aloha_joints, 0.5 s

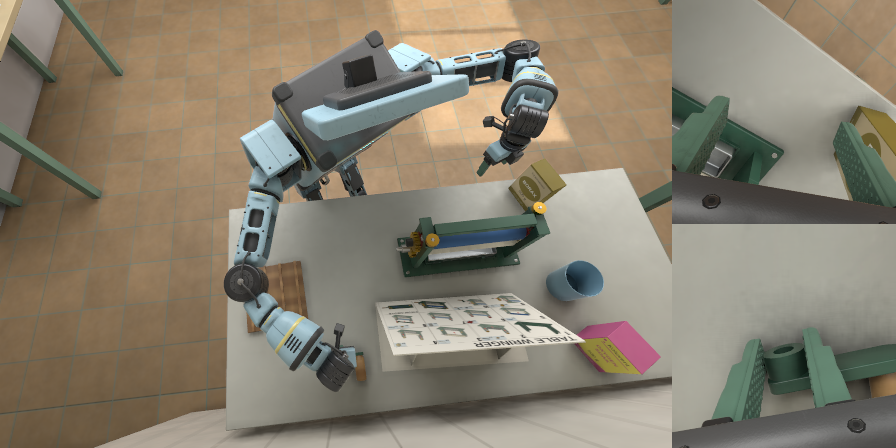R joints 104 52 -82 68 -85 96 48, 546 -409 892, -21 13 -97, 52 85 0, 29. L joints 131 62 -85 118 -75 103 -132, 418 299 1074, 0 0 -100, 15 99 0, 80. Torso joints 420. Base. Camera 577 -403 1962, -31 21 -93, 60 80 -2
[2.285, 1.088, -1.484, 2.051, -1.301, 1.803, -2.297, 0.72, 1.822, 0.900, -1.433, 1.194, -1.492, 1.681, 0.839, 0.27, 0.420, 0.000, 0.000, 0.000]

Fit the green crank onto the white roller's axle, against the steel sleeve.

[2.286, 1.089, -1.484, 2.053, -1.301, 1.803, -2.296, 0.72, 1.853, 0.949, -1.403, 1.280, -1.480, 1.716, 0.642, 0.00, 0.420, 0.000, 0.000, 0.000]
